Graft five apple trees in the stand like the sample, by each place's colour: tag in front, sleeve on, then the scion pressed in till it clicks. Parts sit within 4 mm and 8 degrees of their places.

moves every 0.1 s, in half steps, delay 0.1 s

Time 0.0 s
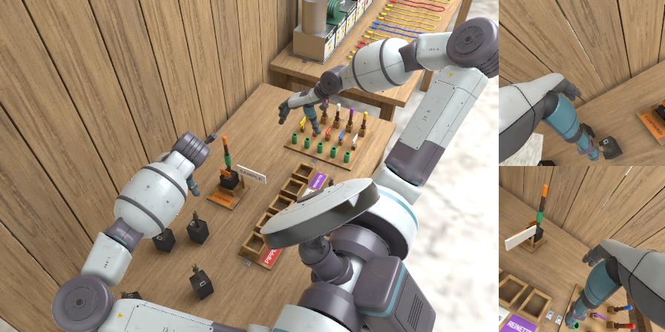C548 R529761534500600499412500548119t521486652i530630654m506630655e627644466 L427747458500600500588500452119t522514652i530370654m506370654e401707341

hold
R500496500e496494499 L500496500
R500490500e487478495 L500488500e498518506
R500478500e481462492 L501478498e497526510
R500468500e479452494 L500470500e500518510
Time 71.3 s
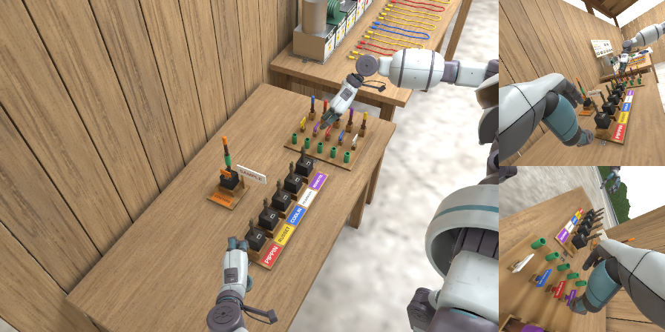C548 R560779561461589524446499416050t522510653i522606654m509555593e696719534 L481757392511583555515554417068t521486653i530398655m506398655e527686249

R504526508
R502516501
R502504501
R502504501
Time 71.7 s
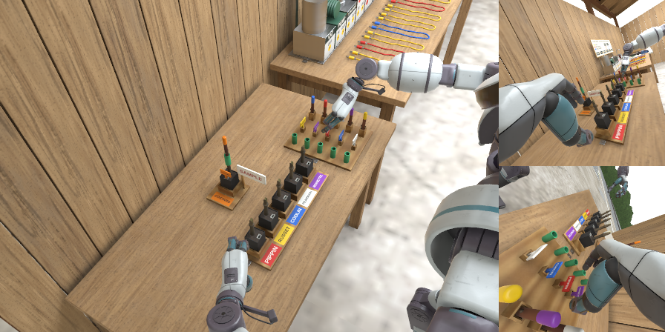C548 R561785563460588524450500414050t522510653i522606654m509555593e696721534 L481757392511583555515554417068t521486653i530398655m506398655e527686249

hold
hold
hold
R498516499t500503500i500496500
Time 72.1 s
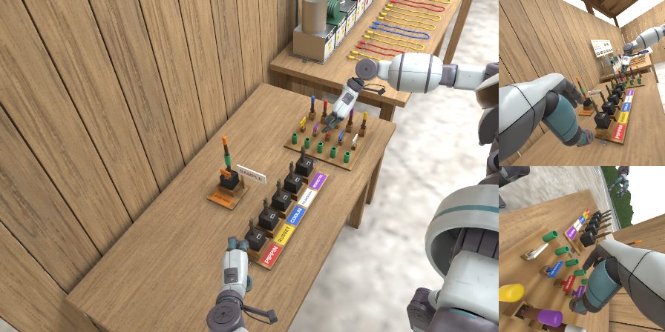C548 R561786563460588524450500414050t522510653i522606654m509555593e695721533 L481757392511583555515554417068t521486653i530398655m506398655e527686249

R497534498500500503500t500507500i500493500
R498544496t500510500i500490500
R498540499t500511500i500489500
R500530500t500511500i501489500
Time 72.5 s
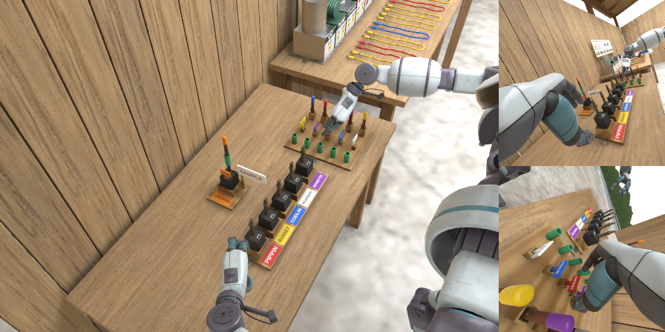C548 R561791562459588524450500414041t522515653i522599654m509555593e695724532 L481757392511583555515554417068t521486653i530398655m506398655e527686249

R501518498t500510500i501490500
Rt500508500i500496500
R500502500t500497500i499500500
Rt500501499i500495499m500500499
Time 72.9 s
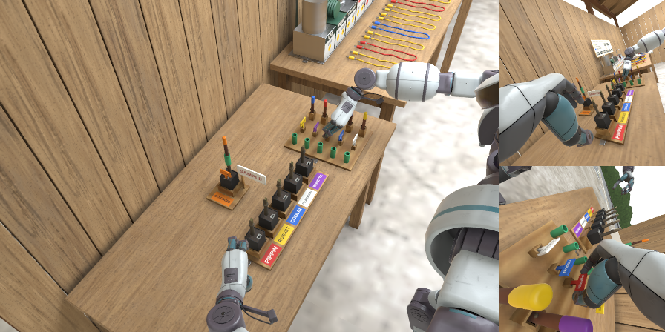C548 R561796562459588524450500414026t521526653i522589655m509555593e694726531 L481757392511583555515554417068t521486653i530398655m506398655e527686249

Rt501507498i501489498m500499496 L500500500
R500498500t501513498i502486498
R500488500i502489498m500500496
R500474500t501514498i502487498m500500496
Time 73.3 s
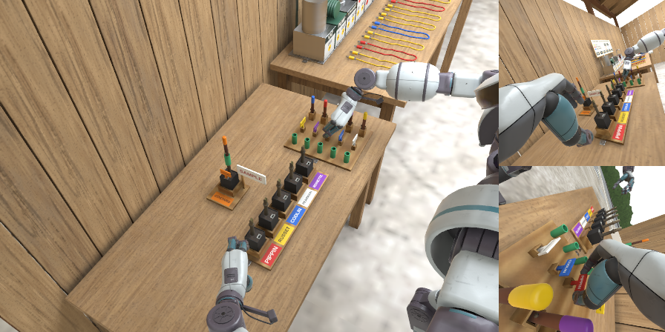C548 R561796562459588524450500414024t522525653i522587654m509554590e694726531 L481757392511583555515554417068t521486653i530398655m506398655e527686249

R498462499t501514498m500500496
R498454496m500500496
R496444482m500500496e511468511
R492436458
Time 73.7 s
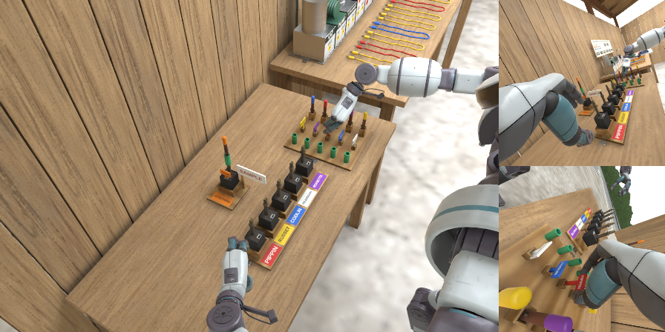C548 R561788562459588524449500414024t522526653i523587655m509554585e695723532 L481757392511583555515554417068t521486653i530398655m506398655e527686249

R488434427m500500496
R484438401
R481440388
R480442386499498502500m500501498
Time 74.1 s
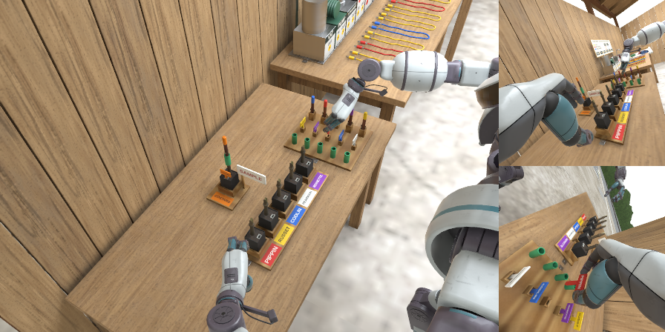C548 R559775548459588525449500414024t522526653i523587655m509554581e699716534 L481757392511583555515554417068t521486653i530398655m506398655e527686249

R480446386
R478448386
R472454384
R464462383499498502500e458528502
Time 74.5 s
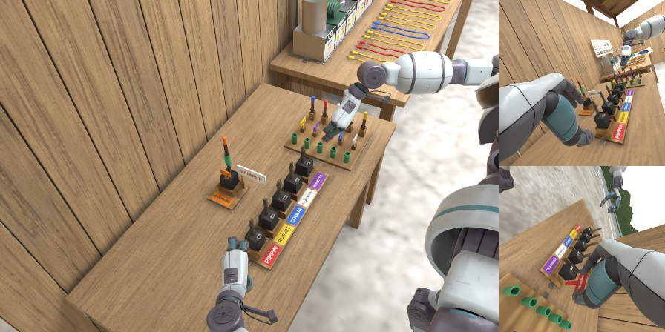C548 R554763523459588524450500414025t522526653i523587655m509555579e698715535 L481757392511583555515554417068t521486653i530398655m506398655e527686249

R454476383
R448486385
R442496386497498500500
R438500388
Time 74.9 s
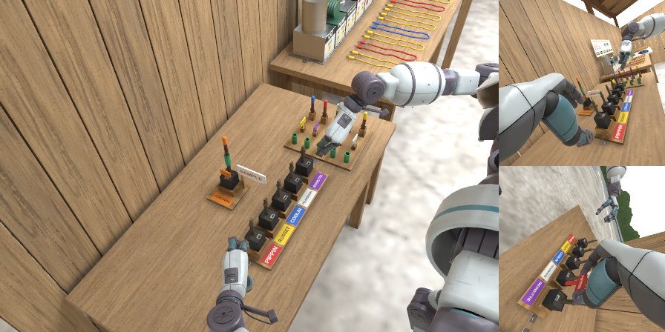C548 R544757495458588524450500413025t522526653i523587655m509555579e681728534 L481757392511583555515553417068t521486653i530398655m506398655e527686249

R435502388499498502500
R434504390
R427508395
R421514400
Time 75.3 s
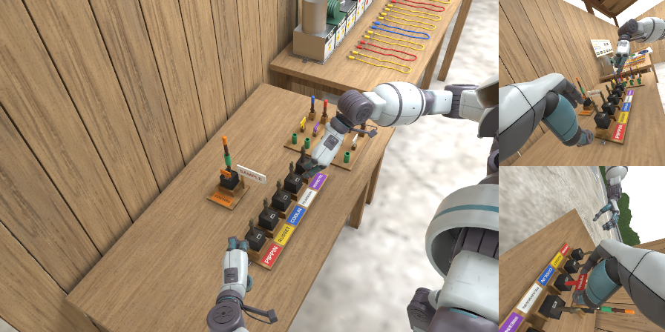C548 R529758472457587523451499413025t522526653i523587655m509555579e657743527 L481757392511583555515553417068t521486653i530398655m506398655e527686249

R413516407502498501500
R409522411
R407524414
R407526417
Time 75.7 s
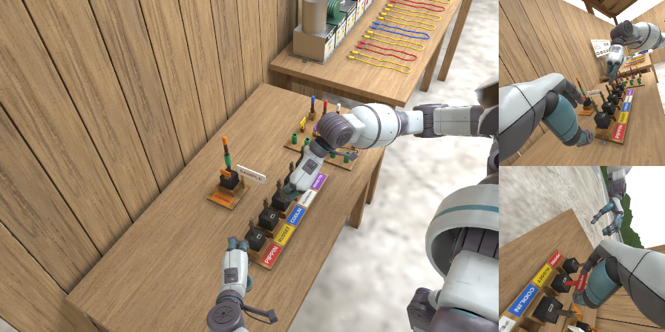C548 R513761454457587524452500412025t522526653i523587655m509555579e638750518 L481757392511583555515553417068t521486653i530398655m506398655e527686249

R414528422499498502500
R423530430
R441532449e451522449
R463532469
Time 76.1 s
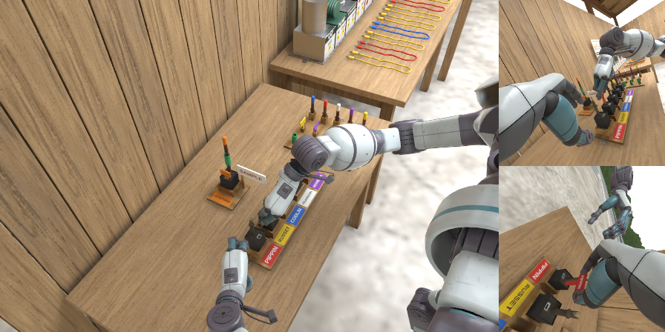C548 R494767438457587523452500412025t522526653i523587655m509555579e617755505 L481757392511583555515553417068t521486653i530398655m506398655e527686249

R484526488
R497516498
R502510501
R502506501
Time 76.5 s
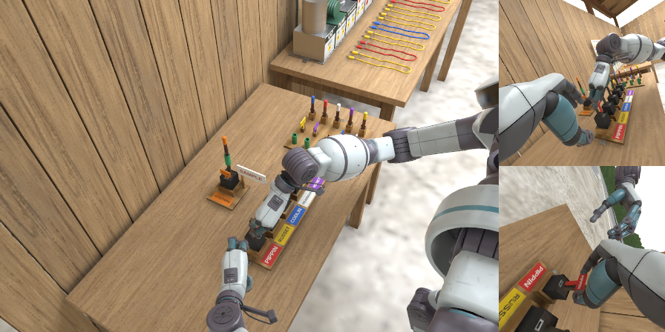C548 R489772433457587523452500412025t522526653i523587655m509555579e614758500 L481757392511583555515554417068t521486653i530398655m506398655e527686249

hold
hold
hold
hold
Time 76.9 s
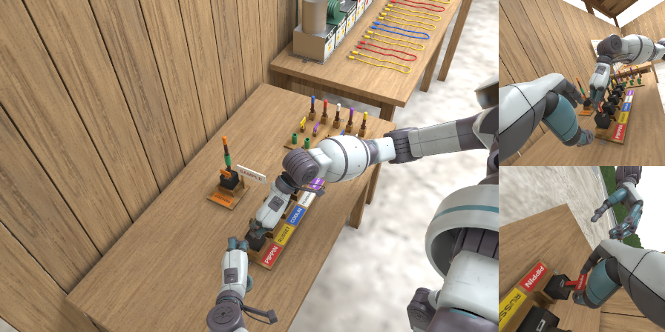C548 R489772433457587523453499412025t522526653i523587655m509555579e614758500 L481757392511583555515554417068t521486653i530398655m506398655e527686249

R502508501499502502500
R503518500498504503500
R503526500
R501526498
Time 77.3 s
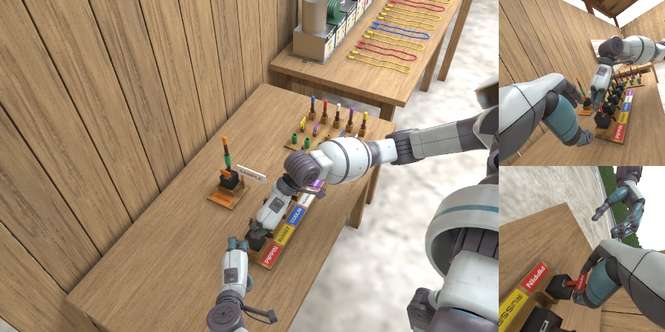C548 R489775433456587522451498413025t522526653i523587655m509555579e616759499 L481757392511583555515554417068t521486653i530398655m506398655e527686249

R500526500
R500526500
R500520500
R500516500
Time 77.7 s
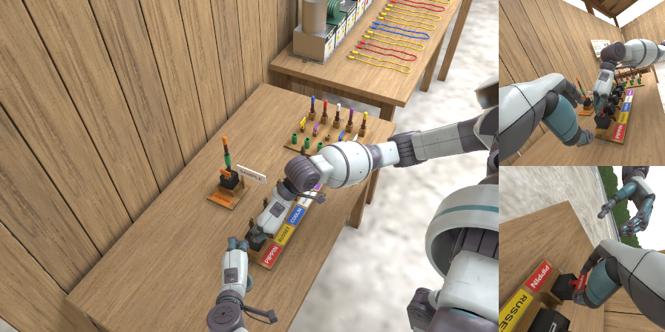C548 R489781433456587523451498413025t522526653i523587655m509555579e618762498 L481757392511583555515554417068t521486653i530398655m506398655e527686249

hold
hold
hold
Rt502510499i501489498
R500498500t500503500i500496500
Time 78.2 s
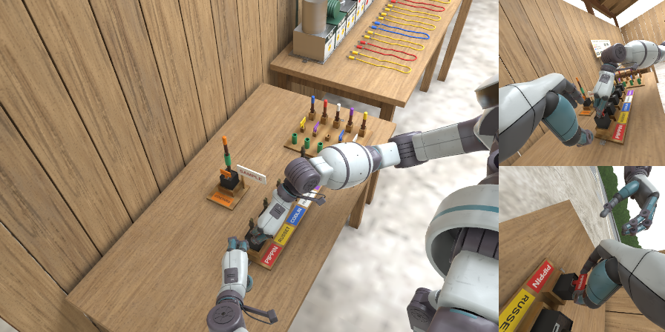C548 R489782433456587523451498413025t521526653i523587655m509555579e619762498 L481757392511583555515554417068t521486653i530398655m506398655e527686249

Rt500499500i500501500
hold
Ri500501500
Rt500499500i500501500
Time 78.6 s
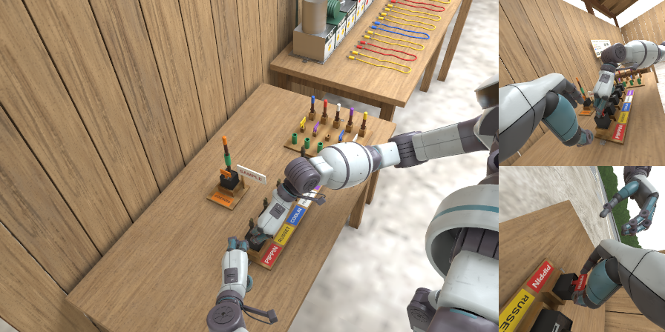C548 R489781433456587523451498413027t522524653i522589655m509555579e619762498 L481757392511583555515554417068t521486653i530398655m506398655e527686249

Rt500497500i500503500
Rt500493500i499508500m500499504
R500498500t500491500i499510500m500499508
R500496500t500490500i499511500m500498509
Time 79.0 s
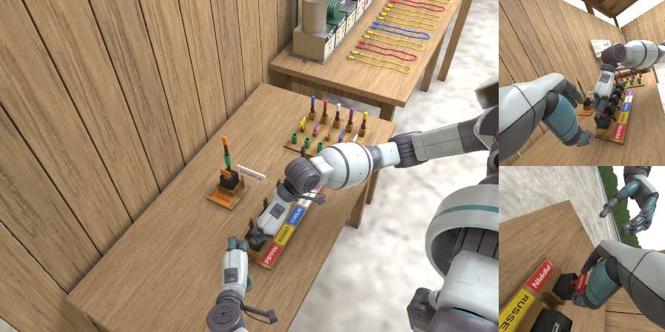C548 R489781433456587523451498413034t521520653i522594655m509555581e619762498 L481757392511583555515554417068t521486653i530398655m506398655e527686249

R500486500t500490500i500510500m500500508
R500470503t500494500m500500506
R501442508m500501504
R503418515
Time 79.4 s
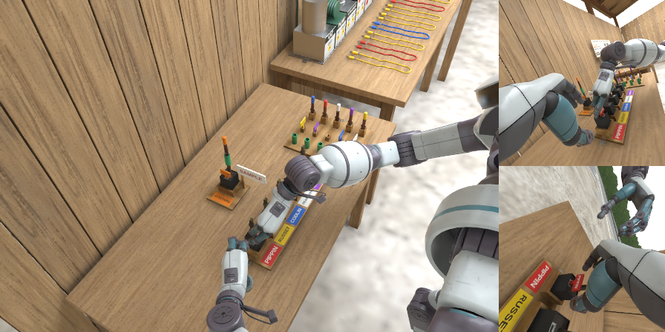C548 R490778433456587522451498413049t521510653i521605655m509554590e618761499 L481757392511583555515554417068t521486653i530398655m506398655e527686249

R510404536m500500501
R519402560
R526414587m500500501
R531432603500502497500
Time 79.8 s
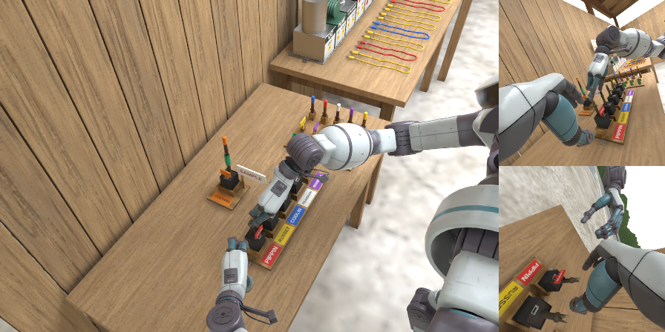C548 R492756443455586523451498413050t521510653i522606655m509554592e617751510 L481757392511582555515554417068t521486653i530398655m506398655e527686249

R536458617
R537476621
R538490624e575474551
R539496625e575474544
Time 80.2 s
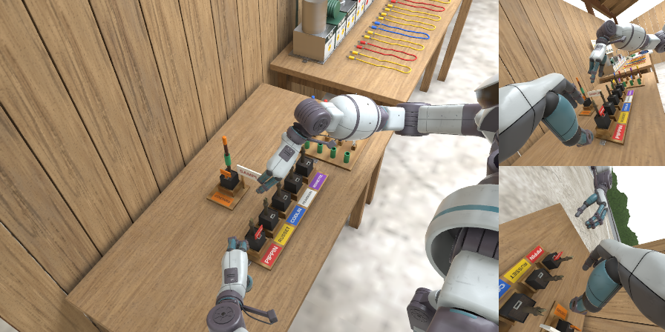C548 R499749464456587523450498413050t521510653i522606655m509554593e626744520 L481757392511583555515554417068t521486653i530398655m506398655e527686249

R539500625
R538500624501500498500
R539500622
R539500622501502498500
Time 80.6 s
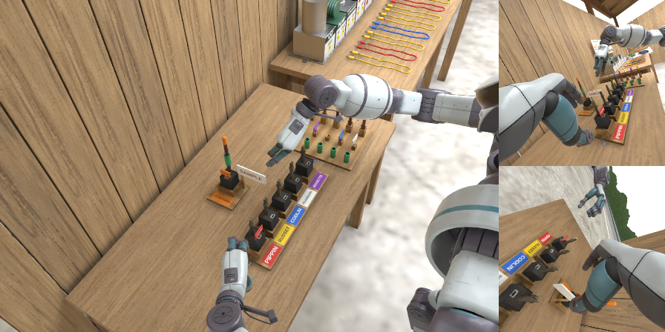C548 R509748493457587523451498413050t521510653i522606655m509554593e646737530 L481757392511583555515554417068t521486653i530398655m506398655e527686249

R539502622
R539508622
R539516622501500498500
R539524619
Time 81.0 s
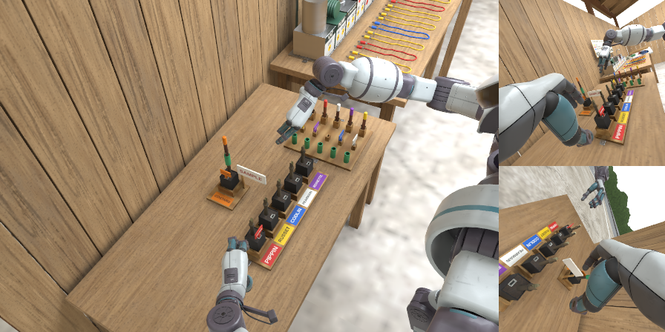C548 R517749520457587523450499413050t521510653i522606655m509554593e659731535 L481757392511582555515554417068t521486653i530398655m506398655e527686249

R537536615500502497500
R535548611
R535558608
R534564606
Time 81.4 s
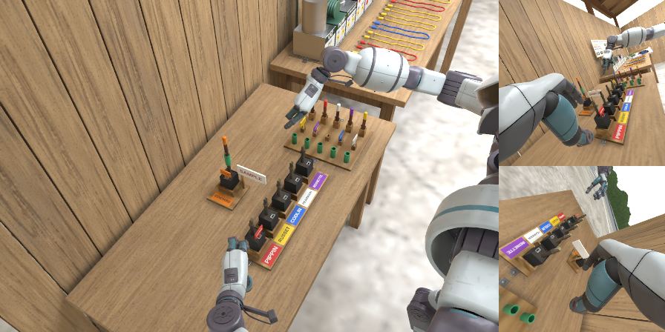C548 R524756541458588523450499413050t521510653i522606655m509554593e664729536 L481757392511583555515554417068t521486653i530398655m506398655e527686249

R534566606
R532568602502502497500
R531570593
R527568582
